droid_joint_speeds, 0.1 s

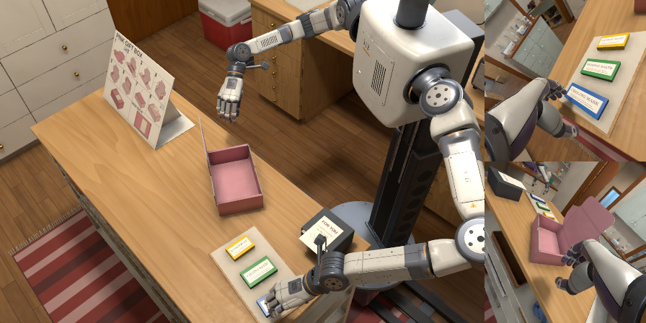R joints -2 53 -5 107 91 -56 -50, 468 -288 976, 14 21 -97, 54 80 26, 34, tips 15 23 124, 21 71 125, 4 72 125, -12 71 122, -27 74 109. L joints 51 70 -79 94 63 -29 17, 536 385 912, 0 0 -100, -96 29 0, 74, tips 15 -2 124, 21 -91 125, 4 -92 125, -12 -92 122, -28 -94 108. Torso joints 829. Base. Camera 732 832 2092, -15 -62 -77, -95 32 -7

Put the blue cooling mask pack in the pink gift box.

[0.01, 0.00, 0.00, -0.01, 0.00, 0.00, 0.00, 0.65, 0.000, 0.000, 0.000, 0.000, 0.000, 0.000, 0.000, 0.000, 0.000, 0.000, 0.000, 0.000, 0.000, 0.000, 0.000, 0.13, -0.05, -0.04, -0.18, 1.18, -0.05, -1.63, 0.22, 0.000, 0.000, 0.000, 0.000, 0.000, 0.000, 0.000, 0.000, 0.000, 0.000, 0.000, 0.000, 0.000, 0.000, 0.000, 0.000, 0.000, 0.000, 0.00]
